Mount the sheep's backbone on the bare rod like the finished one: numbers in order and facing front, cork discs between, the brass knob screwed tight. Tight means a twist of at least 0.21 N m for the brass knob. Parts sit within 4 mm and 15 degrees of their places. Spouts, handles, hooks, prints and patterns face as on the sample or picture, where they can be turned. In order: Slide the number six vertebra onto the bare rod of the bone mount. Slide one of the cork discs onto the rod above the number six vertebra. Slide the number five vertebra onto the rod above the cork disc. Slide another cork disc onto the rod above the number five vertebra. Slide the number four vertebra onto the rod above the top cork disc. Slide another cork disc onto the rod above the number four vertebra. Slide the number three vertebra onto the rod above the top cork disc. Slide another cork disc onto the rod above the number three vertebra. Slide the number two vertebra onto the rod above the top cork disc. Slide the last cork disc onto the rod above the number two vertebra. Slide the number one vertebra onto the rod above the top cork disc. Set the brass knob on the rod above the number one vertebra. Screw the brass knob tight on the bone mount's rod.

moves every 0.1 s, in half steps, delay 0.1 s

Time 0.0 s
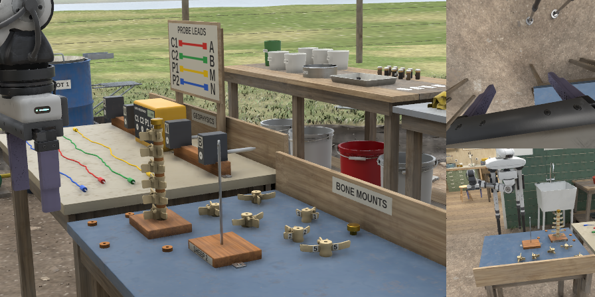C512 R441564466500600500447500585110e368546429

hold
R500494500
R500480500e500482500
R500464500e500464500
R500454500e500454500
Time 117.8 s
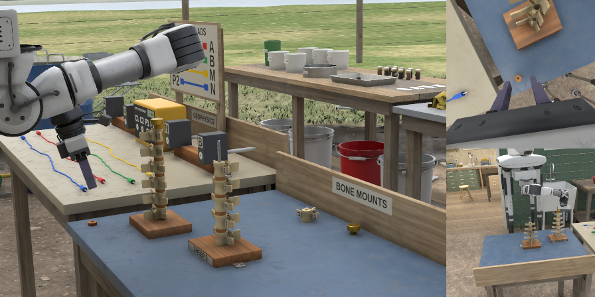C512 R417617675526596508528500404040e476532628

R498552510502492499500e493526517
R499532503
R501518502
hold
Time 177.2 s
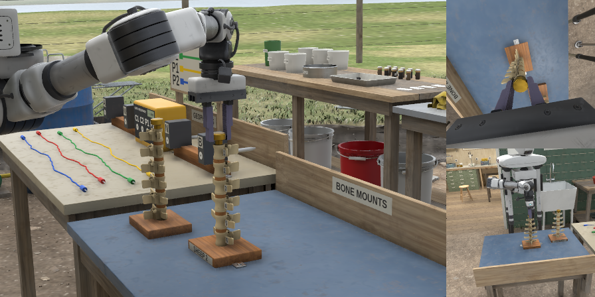C512 R495578621500600501405500468029e469521534

R498500496500622500500e500502500
R498500496500622500500
R498500496498620501500e500500500
R498500496498620501500
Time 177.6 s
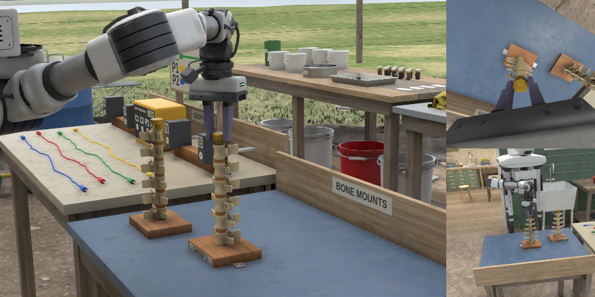C512 R495578621500600501416500554029e469520534

R496500497498620501500e504510498
R496500497500620500500
R496500497500620500500e501506497
R497500499500620500500
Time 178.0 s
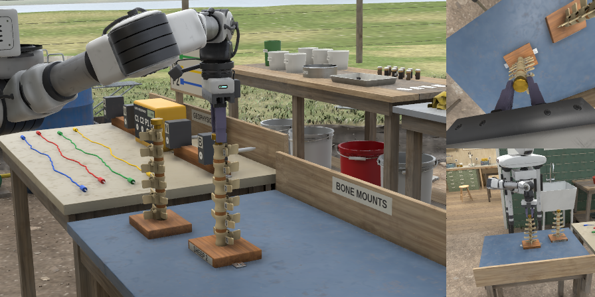C512 R495578621500600501490499599029e469521534

R497500499501620502500e502506499
R497500499501622502500
R497500499500620500511e496490500
R497500499500620500500e500502500
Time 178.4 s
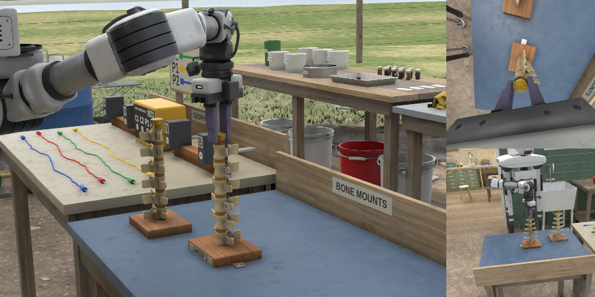C512 R495578621500600501571500570029e469520534

R498500501500612500500
R498500501500572500500
hold
hold
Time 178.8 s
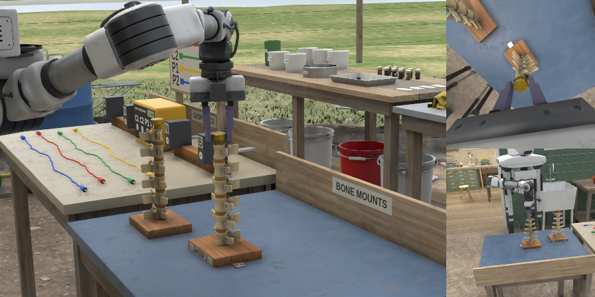C512 R495578621500600500600500503039e468518534

hold
hold
hold
R500500500500456500500
R500500500500410500500e512532496
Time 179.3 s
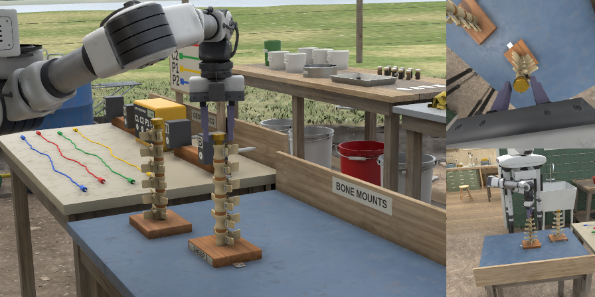C512 R495578621500600500600500502040e468518534

R500502500501392502500
R500500500500392500500
R500500500500390500500e512534501
R500500500500390500500
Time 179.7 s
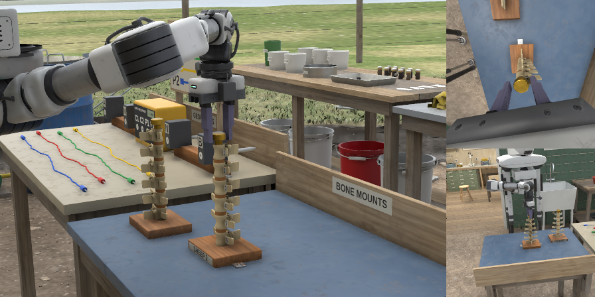C512 R495578621500600501574500567040e471527533

R500500500500392500500
R500500500500392500500e510532502
R500500500500390500500
R500500500500390500500e499494503
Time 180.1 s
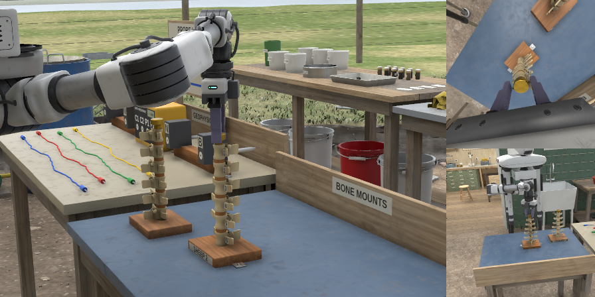C512 R495578621500600501502499600040e473534534

R500502500500392500500e496486502
R500500500499392498500
R500500500500390500500e501498502
R500500500498390501500e499488503
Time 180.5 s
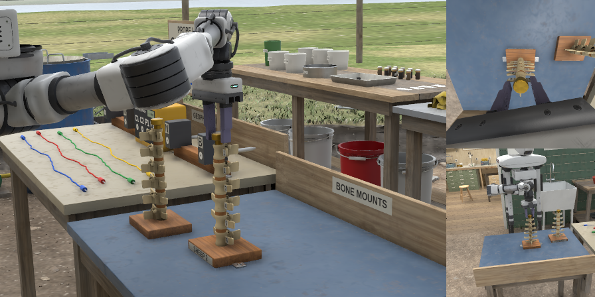C512 R495578621500600501429500570040e473535534

R500498500500392500500
R500500500500392500461e499498498
R502500499500390500500e496490497
R500500500500398500500
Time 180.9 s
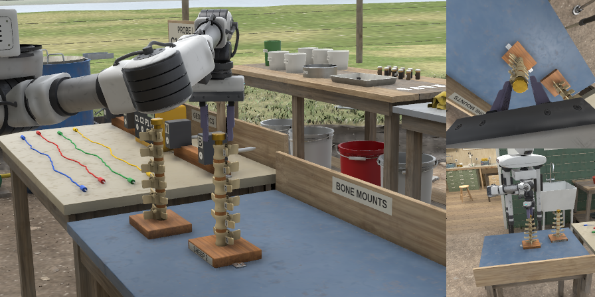C512 R495578621500600500400500497040e473535534

R500500500500436500500
R500500500500476500500
hold
hold
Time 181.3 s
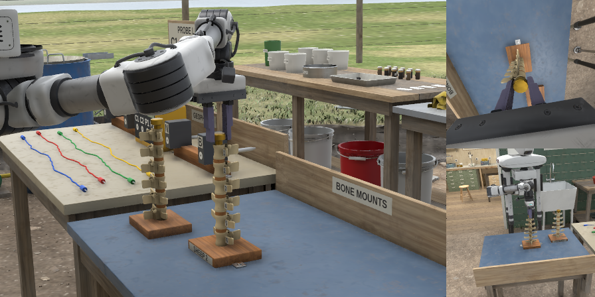C512 R495578621500600500414500450029e474536534

hold
hold
R497500499500530500500e495482498
R497500499500558500500
R499500498500568500500
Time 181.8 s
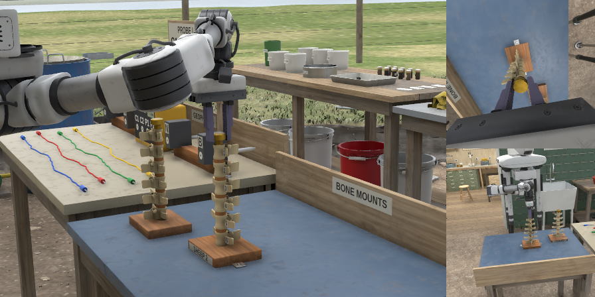C512 R495578621500600500407500463029e473535534

R500500500500568500500
R500500500500562500500e495480498
R498500501500556500500
R497500499500552500500
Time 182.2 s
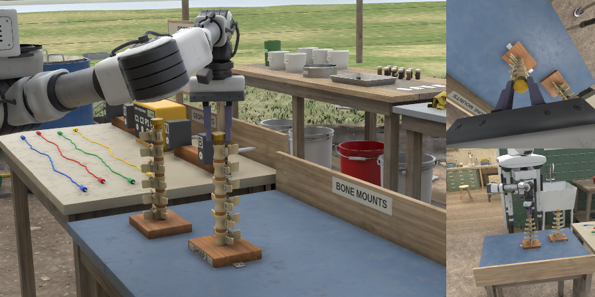C512 R495578621500600500400500509029e472531534

R499500498500550500500e493480499
R499500498500550500500
R500500500500552500500
R500500500500552500500
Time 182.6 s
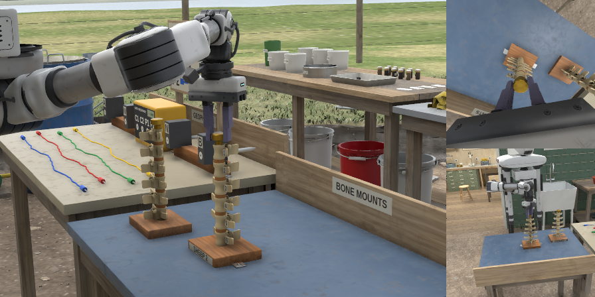C512 R495578621500600500411500546029e471528534

R500500500500550500500e494480501
R500500500500550500500
R499500498500552500500
R499500498500552500500
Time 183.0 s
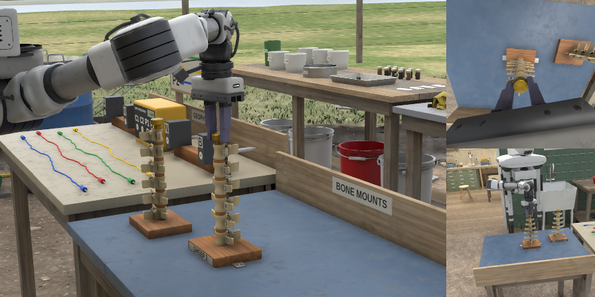C512 R495578621500600501434500576029e470524534

R500500500500550500500e492478502
R500500500500550500500
R500500500500550500500e500500500
R499500498500550500500e505516497
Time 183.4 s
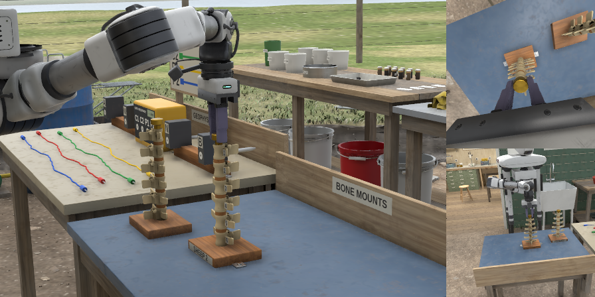C512 R495578621500600501467499595029e469520534

R500502500500552500500
R500500500500488500500e498496501
hold
hold
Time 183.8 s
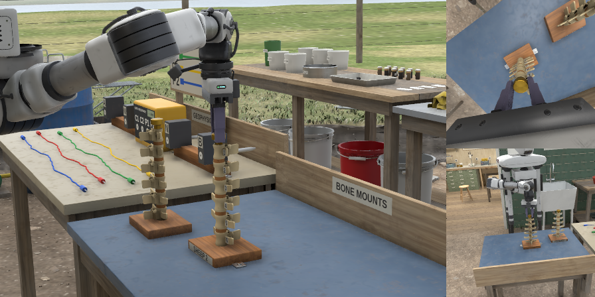C512 R495578621500600501476499597029e469521534

hold
hold
R502500499500514500500
R502500499500532500500
R502500499500544500500e504510498
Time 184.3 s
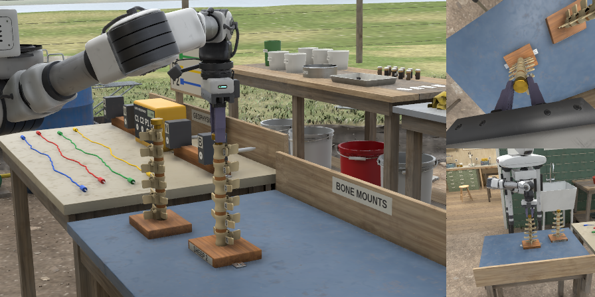C512 R495578621500600501481499598029e469521534

R502500499500544500500e507516501
R502500499500528500500
R500500500
hold
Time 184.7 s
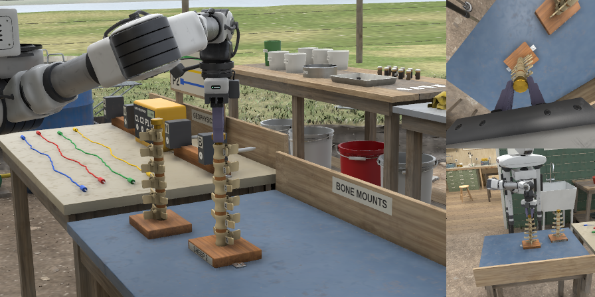C512 R495578621500600501504499600029e470523534

hold
R500500500500504500532
hold
hold
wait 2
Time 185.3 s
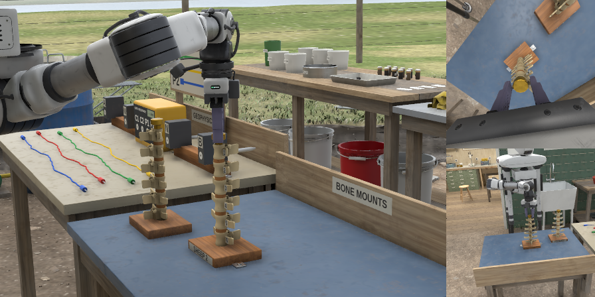C512 R495578621500600501505499600046e469523534

hold
hold
hold
R500496500
R500488500
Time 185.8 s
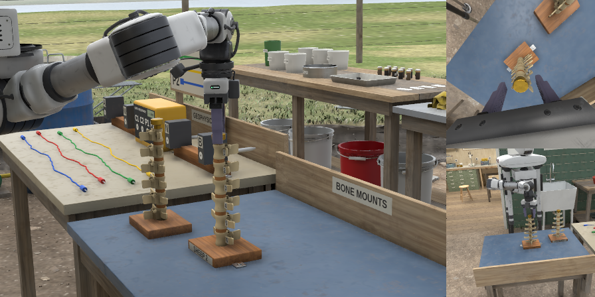C512 R495578621500600501506499600061e469522534

R500476500
R500460500
R500446500
R500442500
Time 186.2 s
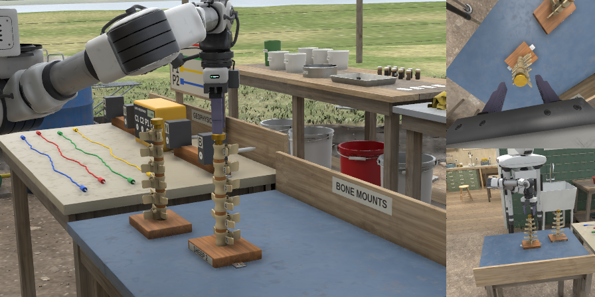C512 R495571621500600501506499600061e469521534

R500446500
R500454500
R500466500e492478506
R500478500e494482506
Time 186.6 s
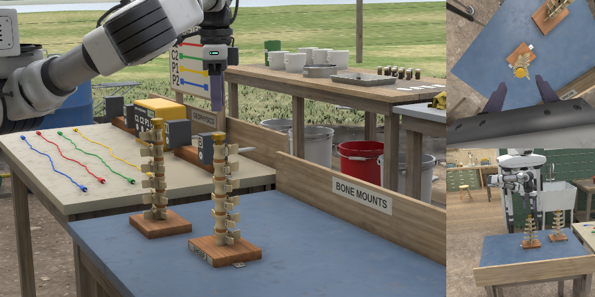C512 R495560621500600501506499600061e468516535

R499488498
hold
hold
R501500502
hold
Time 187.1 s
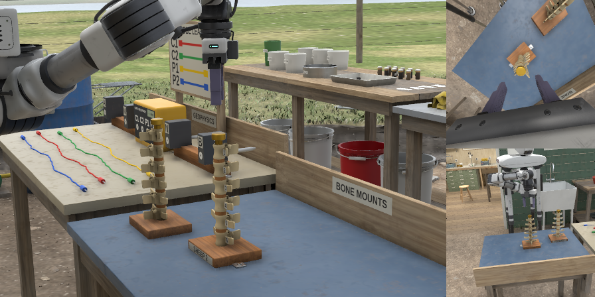C512 R495558621500600501506499600061e467514536

R500500500
hold
hold
hold
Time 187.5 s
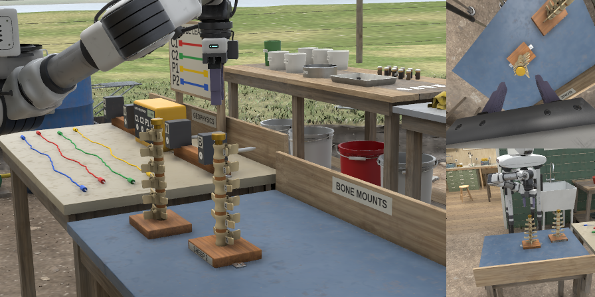C512 R495558621500600501506499600061e467514536

hold
hold
hold
hold
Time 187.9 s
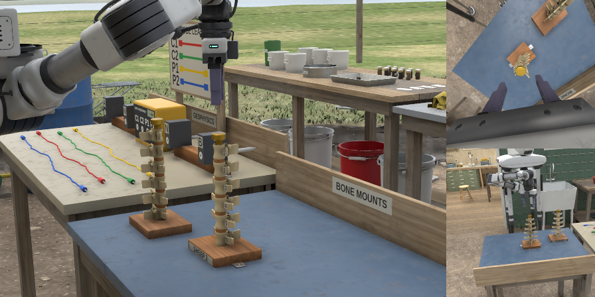C512 R495558621500600501506499600061e467514536

done
